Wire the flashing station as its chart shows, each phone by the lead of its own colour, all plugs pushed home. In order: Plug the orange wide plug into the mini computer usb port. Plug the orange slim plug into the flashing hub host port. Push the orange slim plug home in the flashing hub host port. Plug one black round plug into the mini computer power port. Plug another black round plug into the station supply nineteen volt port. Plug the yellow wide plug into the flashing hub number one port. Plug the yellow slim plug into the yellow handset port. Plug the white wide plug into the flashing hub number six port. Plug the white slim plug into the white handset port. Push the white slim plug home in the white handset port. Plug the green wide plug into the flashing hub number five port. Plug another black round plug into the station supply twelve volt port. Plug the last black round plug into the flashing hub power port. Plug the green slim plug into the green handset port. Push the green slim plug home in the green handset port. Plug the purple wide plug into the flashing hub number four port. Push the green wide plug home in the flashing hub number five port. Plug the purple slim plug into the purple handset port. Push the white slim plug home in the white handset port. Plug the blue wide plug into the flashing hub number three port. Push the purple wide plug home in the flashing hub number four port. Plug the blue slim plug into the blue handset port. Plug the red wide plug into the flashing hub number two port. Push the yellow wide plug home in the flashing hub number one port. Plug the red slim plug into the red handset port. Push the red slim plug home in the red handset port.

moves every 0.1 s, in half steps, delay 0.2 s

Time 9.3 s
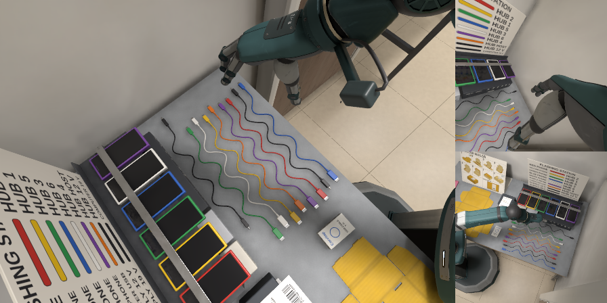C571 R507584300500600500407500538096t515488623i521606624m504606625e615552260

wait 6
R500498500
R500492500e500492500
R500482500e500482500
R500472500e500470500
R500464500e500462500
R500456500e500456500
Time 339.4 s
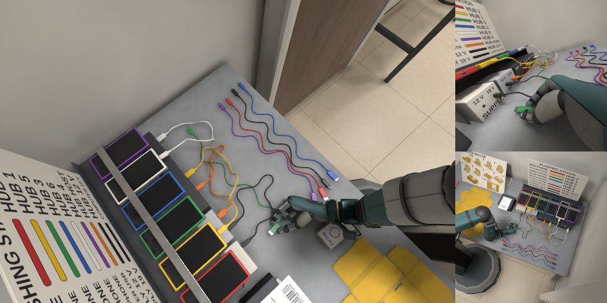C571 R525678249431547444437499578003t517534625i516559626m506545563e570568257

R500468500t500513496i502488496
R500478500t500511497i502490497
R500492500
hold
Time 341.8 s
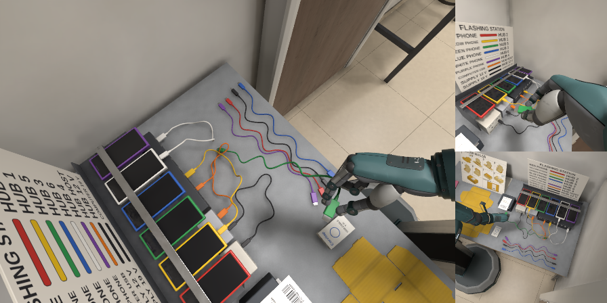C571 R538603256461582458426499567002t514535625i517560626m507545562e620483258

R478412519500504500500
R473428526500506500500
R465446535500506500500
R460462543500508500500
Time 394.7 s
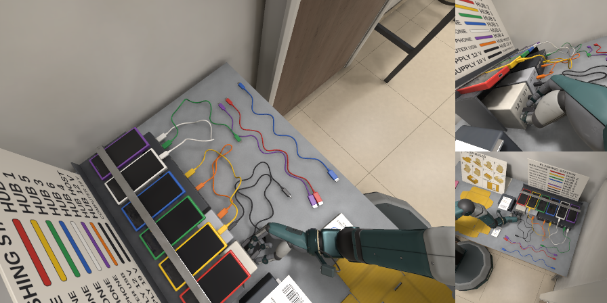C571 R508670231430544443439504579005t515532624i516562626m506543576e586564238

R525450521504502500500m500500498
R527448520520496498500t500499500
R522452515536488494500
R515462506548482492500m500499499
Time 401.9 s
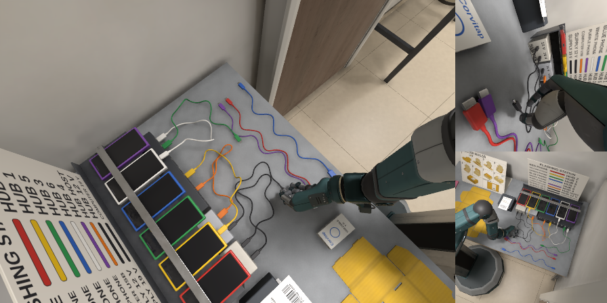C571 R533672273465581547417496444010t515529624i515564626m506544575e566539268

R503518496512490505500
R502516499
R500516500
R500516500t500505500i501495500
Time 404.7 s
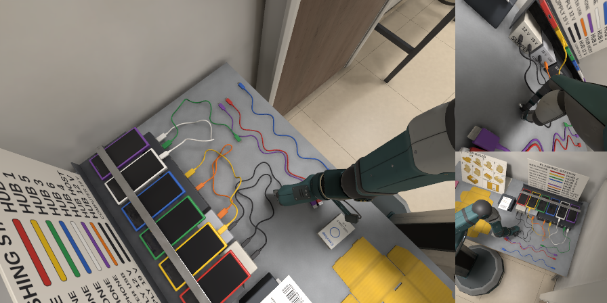C571 R531676271494597522402499478001t514534625i516556626m506544569e566536269

R493500508468546504500
R495500507468546504500
R495500507469544506500
R496502509468544508500
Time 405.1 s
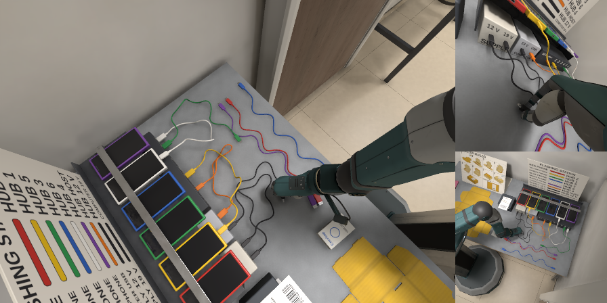C571 R529676271498600496401499515001t515535625i516557626m506544569e567536271

R499502510468544513500
R500504509469542515500
R502504508468542517500
R503504510469540522500
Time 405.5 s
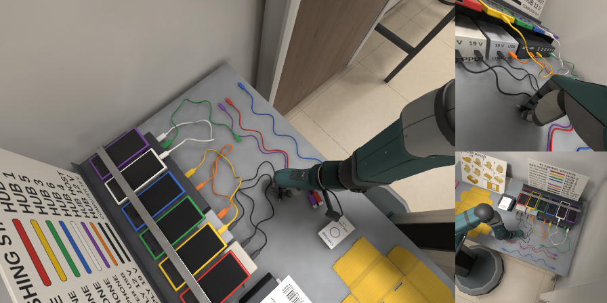C571 R528676272487596476411499545001t515535625i516557626m506544569e566538274

R505506509469538526500
R505506509470536528500
R507508508469532531500
R507510508469530535500
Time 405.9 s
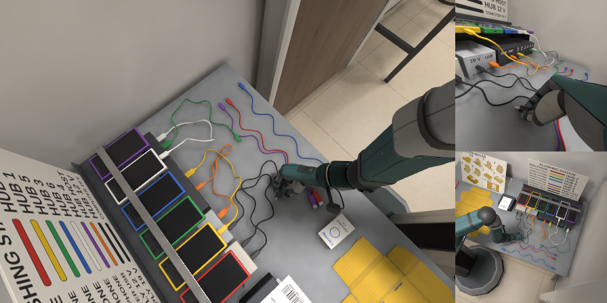C571 R527676273467587464425499566000t515535625i516557626m506544569e565544276

R508512507468528538500
R506512506470524541500
R506514506473520542500
R505512504482512530500
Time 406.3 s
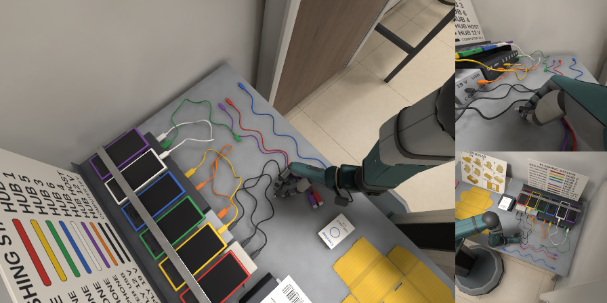C571 R528677274437564456443500582001t516535625i516557627m506544569e564557277

R504510503
R501508502497502504500
R501508502500500500500
Rt498505499i500494498
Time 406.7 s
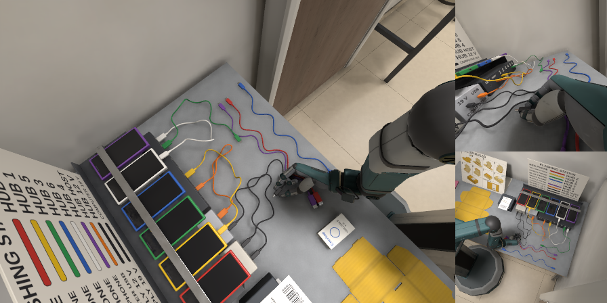C571 R528678274424547454448500586001t517535625i517557627m506544569e564570277

hold
hold
hold
Rt499509498i501490497
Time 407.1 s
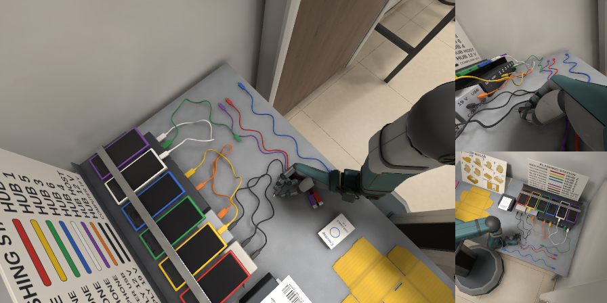C571 R528678274424546454449500586001t517535625i517557626m506544569e564570277

Rt500513496i502485495m500500499
Rt500516495i503482494m500500497
hold
Rm500500497
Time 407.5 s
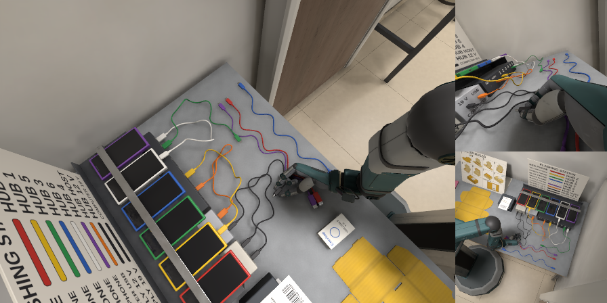C571 R528678274424546454449500586000t517535625i517557627m506544569e564570277

R498504501t498516494i500483493m500500497
hold
R498500501
R501484502m500501498
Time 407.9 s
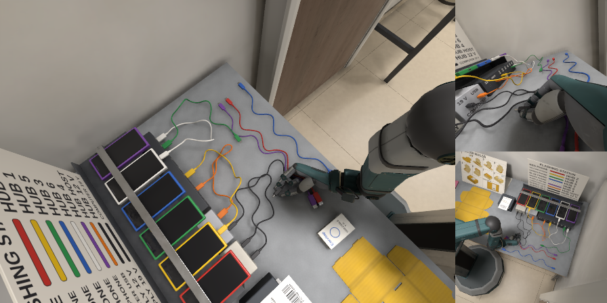C571 R528678274424546454449500586000t518536625i519556627m506544566e564570277

R502460504
R499438507502502499500t501514496i503485495
R500428512t500510497i502489496
R499414523501504497500i502490497
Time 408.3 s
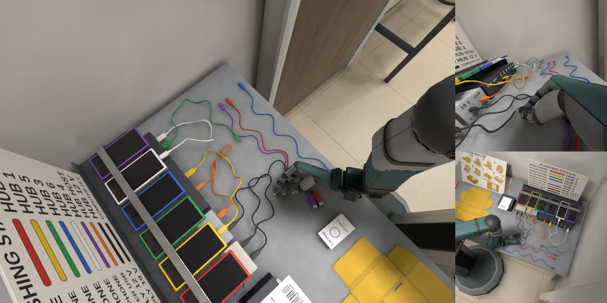C571 R528674274424547455449500586000t516535625i516556626m506545563e564566278

R498398533503506496500m500500501
R493390538503508496500t501511497i502488496
R484394536503506496500t501513496i502487495m500499500
R452418520503500494500t501514496i502485495m500500499
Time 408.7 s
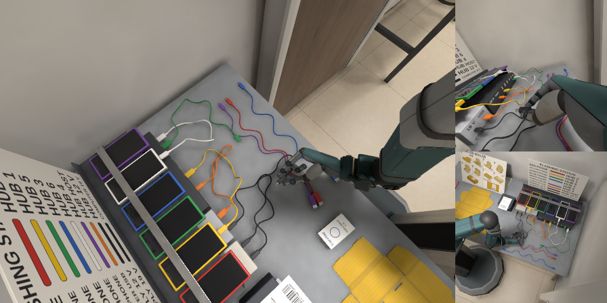C571 R528654280424549458452500588001t515535625i516556627m506545563e565548281

R419446506505494493500t501510498i501490497
R395472503504492491500t501510497
R389488513506494490500t501511497i502488496
R388494529505496488500t501513496i502487495
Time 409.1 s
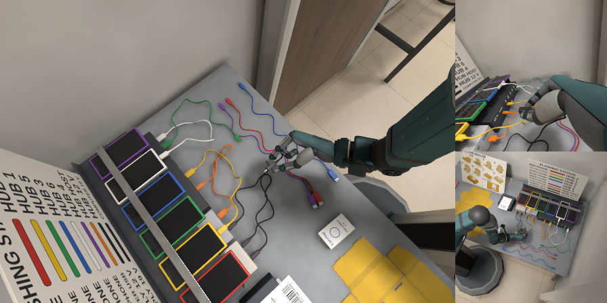C571 R516639284426554459451500587001t516535625i516556627m506545563e572527281

R399496540507498487500t501514496i502485495
R435498531504500491500t501516495i502484494
Rt501517494i502483493
hold
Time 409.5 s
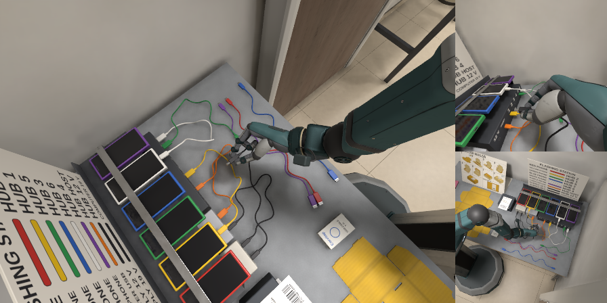C571 R496638288431560459449501586000t516535625i517556626m506545563e573525280

Rt501513496i502487496
Rt501509497i502491497
Rm500500501
R501502502
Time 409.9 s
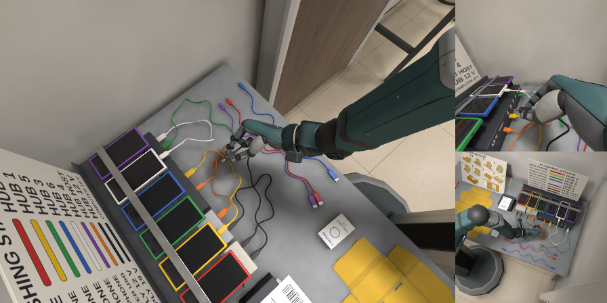C571 R494638290432561460450501586000t516535625i516556626m506545563e573525281

Rt500510497m500499502
hold
hold
B496500500
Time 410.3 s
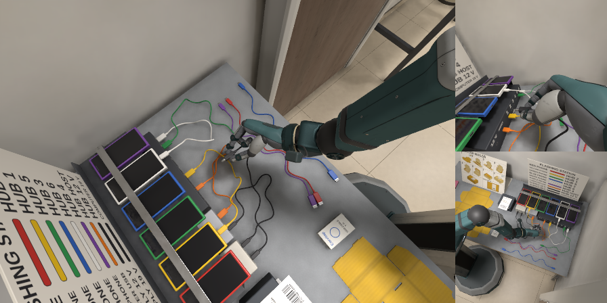C571 R494639290432561460450501586000t516535625i517556626m506545564e573525281

B483500500
B467500499
R504496495 B454500499
B450500499
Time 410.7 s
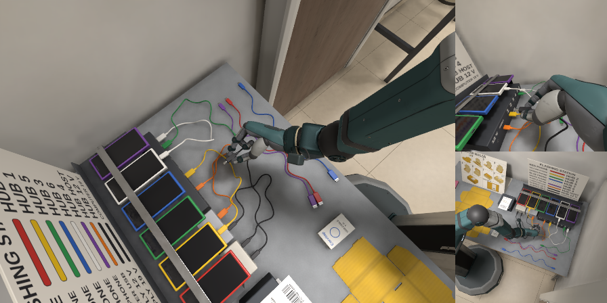C571 R496639288432561459450501586000t516535625i517556626m506544565e574525279

B454500499
B467500499
B484500500
hold
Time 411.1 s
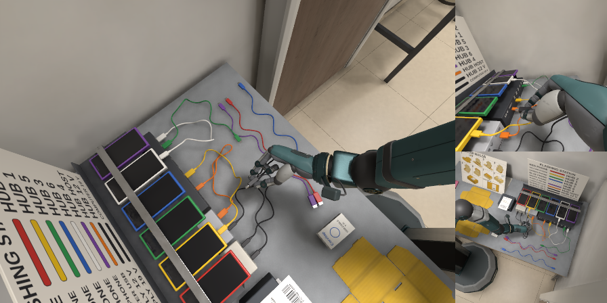C571 R509638273432561460450501587000t516535625i517556626m506544565e586525265

hold
hold
hold
hold
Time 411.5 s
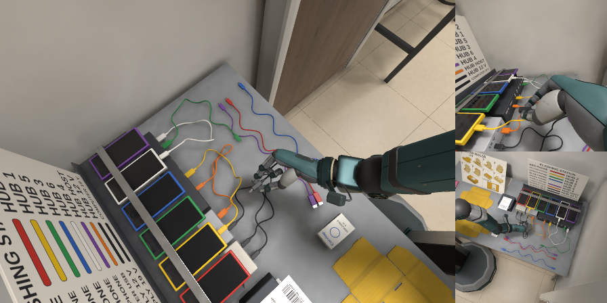C571 R510639272432561460450501587000t516535625i517556626m506544565e589525262

R459498509
R422500516
R413518520t501510497i501490497
R431542524t501512497i501489497m500500499
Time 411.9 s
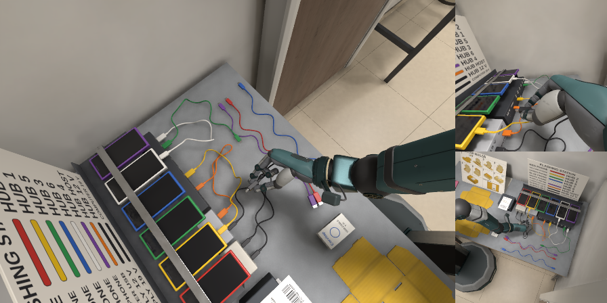C571 R505638272432561460450501586000t516535625i517556626m506544565e589526262

R449568519t502513496i502487496m500501499
R459586509501500502500t502514496i502485495m500501498
R463596500501498502500t502515495i503484494
R467594498t502517494i503483493
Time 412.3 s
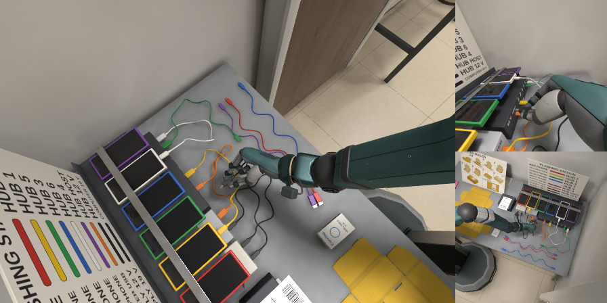C571 R492646275432561460450501586000t516536625i516556627m506544564e584538263

R476570497500498500500
R485542497t501517494
R487526493501498502500
R486522492t501512496i499487495
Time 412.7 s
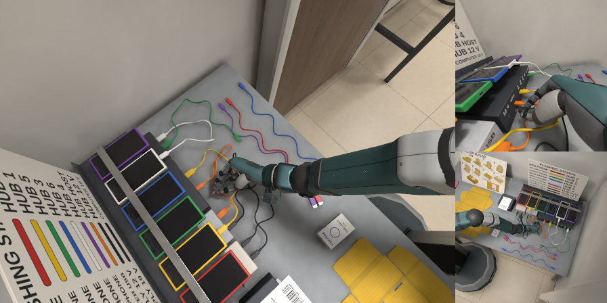C571 R485665274432561459448501586000t516536625i518556626m506545563e581558263

R485520490500498500500t501508498i499491497
R485516490500498500500m500500501
R491510491t500509497
Rm500499502
